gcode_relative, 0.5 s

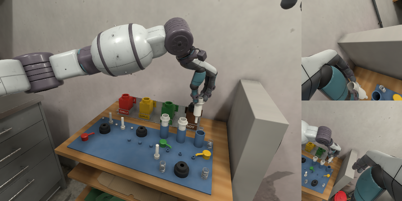R 520 -331 509, 0 0 -100, 100 0 0, 119, tips 21 -14 152, 30 130 154, 6 130 155. L 838 -190 216, 4 -2 -100, -87 50 -4, 22, tips 21 -35 153, 30 -76 155, 6 -79 155. Camera 255 -270 472, 80 40 -44, 46 -89 2

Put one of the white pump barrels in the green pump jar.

T1 G91 G1 X0.1 Y0.1 Z0.0
T2 G91 G1 X56.0 Y93.0 Z26.4 A0.0 B0.0 C-0.5 S6.3
T2 M100 (thumb) 1.0 -1.7 -0.9
T2 M100 (index) 0.3 1.3 -0.6
T2 M100 (middle) 0.2 1.4 -0.7
